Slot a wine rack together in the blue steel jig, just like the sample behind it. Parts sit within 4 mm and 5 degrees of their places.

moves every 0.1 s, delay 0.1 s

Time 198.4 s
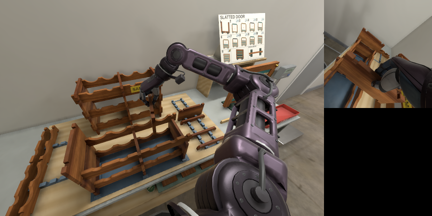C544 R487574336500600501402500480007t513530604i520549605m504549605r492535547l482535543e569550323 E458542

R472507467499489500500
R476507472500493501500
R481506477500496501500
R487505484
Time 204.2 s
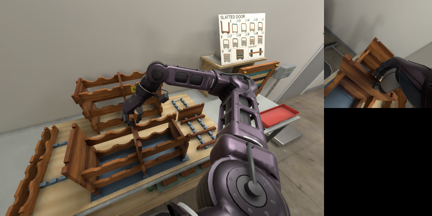C544 R476583322498600498407497462011t513530603i519553604m505553604r492534555l482533550e562553328 E458542

R535493537500515499500
R532495534500518499500
R530497532500520499500
R529498531501520499500
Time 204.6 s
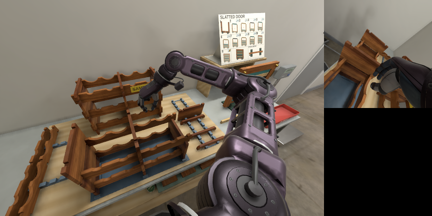C544 R489579337498600498402497481015t513526604i520553606m505553605r492534556l482533550e572553322 E458542

R529500530501519499500
R529501530501519499500
R529503529500520499500
R529504529500520500500
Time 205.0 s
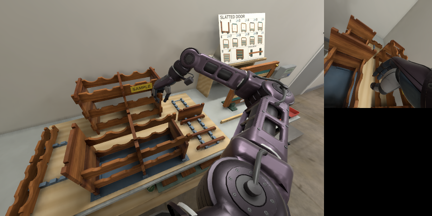C544 R501579350498600499400498508015t513525604i520553606m505553605r492534556l482533550e579553317 E458542

R529506529501520500500
R529507529501520499500
R529509528500520499500
R529511528500519499500
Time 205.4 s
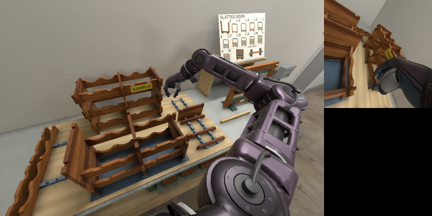C544 R513581363498600499407498536015t513525604i520553606m505553605r492534556l482533550e583553312 E458542

R529513527501519499500
R529515526501520499500
R528517525501520499500
R527519524500520499500
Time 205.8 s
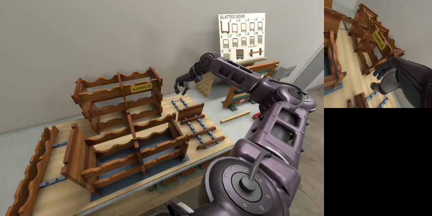C544 R526587374499600499420499560015t513525604i520553606m505553605r492534556l482533550e585553310 E458542

R527522523500520499500
R526525521501520499500
R525529519501519499500
R524532517501518500500
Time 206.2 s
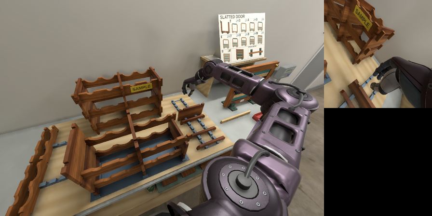C544 R537596384499600499440500580015t513525604i520553606m505553605r492534556l482533550e586553309 E458542

R522535515501515500500
R518535511501511499500
R513532506500507499500
R509527503500504500500
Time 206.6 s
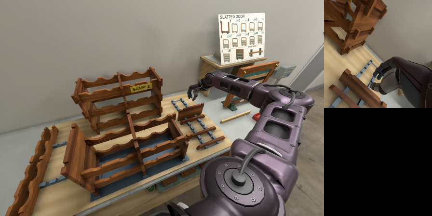C544 R546610391500600500458500591015t513525604i520553606m505553605r492534556l482533550e585554310 E458542

R505520501500502500500
R502513500
R500507499
R499503499
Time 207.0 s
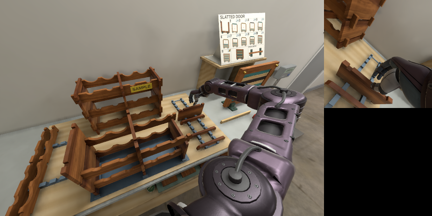C544 R549619392500600500462500592015t513525604i520553606m505553605r492534556l482533550e584555311 E458542

hold
hold
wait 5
R498506500
R498512500501501500500
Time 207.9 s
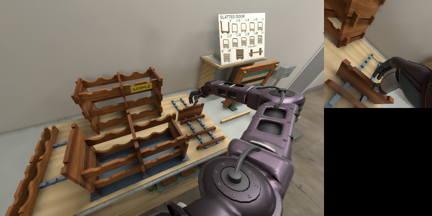C544 R549620392500600500462500592015t513525604i520553606m505553605r492534556l482533550e584556312 E458542

R498516499
R499515499
R499513499
R499512499
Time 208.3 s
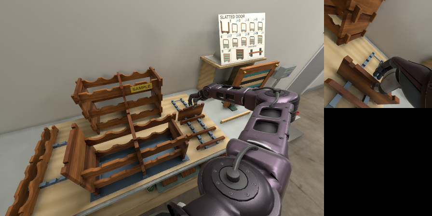C544 R549625392500600501463499593015t513525604i520553606m505553605r492534556l482533550e582557313 E458542

R499508499
hold
hold
hold
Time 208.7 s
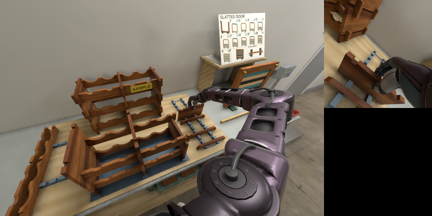C544 R549629392500600501463499593016t513525604i520553606m505553605r492534556l482533550e581558314 E458542

Rt500505500i500494500m500495500
hold
Rt500505500i499493500m500495500
Rt500501499i499498499m500499499
Rt501511497i499494498m500496498r500500499l500500499
